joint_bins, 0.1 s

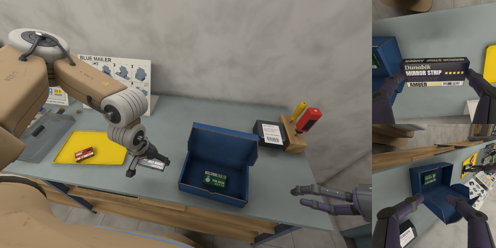R joints 78 65 -84 124 -47 12 56, 331 -165 1096, 7 71 -70, -11 70 70, 36, tips 0 -26 146, 0 26 147. L joints 93 40 -117 133 -73 -31 101, 314 279 981, 26 5 -97, -18 98 0, 103, tips 0 62 147, 0 -58 147. Torso joints 639. Base. Head 25 47. Camera 88 34 1508, 62 29 -73, 42 -91 0

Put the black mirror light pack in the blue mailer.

128 128 128 128 128 128 128 72 128 128 128 128 128 128 133 106 125 123 130 134 145 178 128 128 128 128 128 128 127 128 128 128 128 128
